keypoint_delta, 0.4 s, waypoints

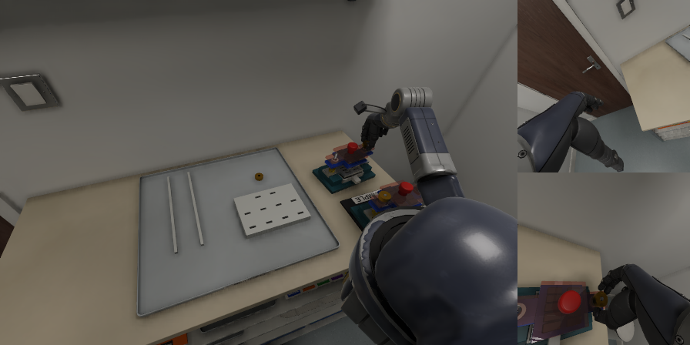R 362 476 634, 0 100 0, 15 -1 99, 32, tips 15 24 124, 24 70 125, 7 71 125, -10 40 66, -21 39 59. L -562 256 -60, 0 100 0, 56 0 -83, 96, tips 15 12 123, 21 -106 124, 4 -106 125, -13 -107 122, -28 -104 102. Base. Head -34 44. Camera 602, 0 70 72, 100 0 0

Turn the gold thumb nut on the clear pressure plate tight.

R501502499500499505498499496t500502500i500498500m499498500r500500500l500500500 L500500500 B500500500
